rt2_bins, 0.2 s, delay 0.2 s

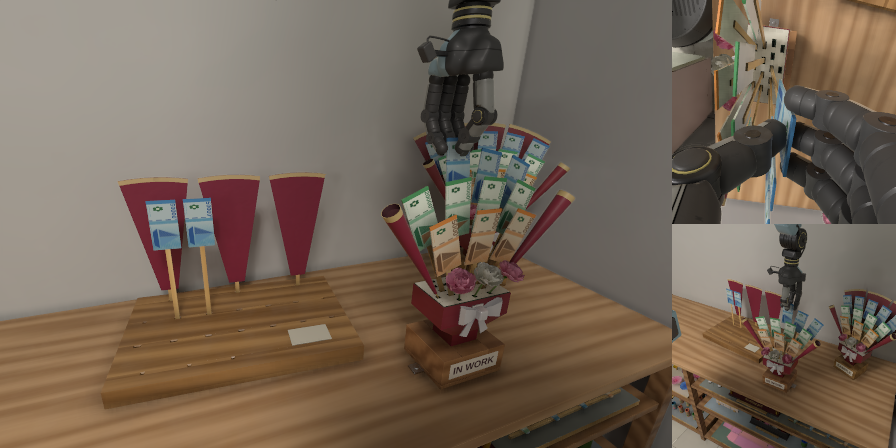R 650 -273 420, -5 0 -100, 100 -4 -5, 0, tips 0 -9 175, 30 9 178, 0 11 177, -30 8 177. Base. Camera 188 232 490, 82 -47 -33, -49 -87 3

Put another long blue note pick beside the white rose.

0 128 128 124 128 128 128 255 128 128 128 128 128 128 128 128 128 128 128 128 128 128 128
